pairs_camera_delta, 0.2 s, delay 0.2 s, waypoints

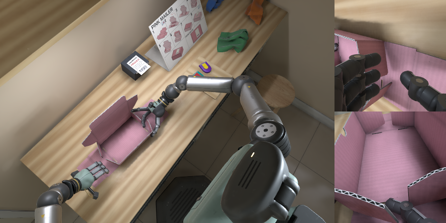R -127 71 1216, -66 74 8, -69 -65 32, 126, tips 0 -74 141, 23 99 132, 0 101 130, -23 -1 142. L -304 276 1067, 41 -11 91, -57 75 34, 25, tips 0 22 145, 23 -21 146, 0 -20 146, -23 -20 147. Base. Camera 1999, 5 -40 -91

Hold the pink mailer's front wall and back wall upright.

R: position x=+1 y=+2 z=+5 rotation rx=+0.2 ry=+0.2 rz=-0.2 thumb thumb_x=+0 thumb_y=+6 thumb_z=+6 index index_x=+0 index_y=-1 index_z=+1 middle middle_x=+0 middle_y=+0 middle_z=+0 ring ring_x=+0 ring_y=+19 ring_z=+7 | L: position x=-1 y=+0 z=+1 rotation rx=-0.3 ry=-0.1 rz=+0.0 grip=+1 thumb thumb_x=+0 thumb_y=+0 thumb_z=+0 index index_x=+0 index_y=+0 index_z=+0 middle middle_x=+0 middle_y=+0 middle_z=-1 ring ring_x=+0 ring_y=+0 ring_z=+0 | base forward=+0 left=+0 turn_left=+0.0
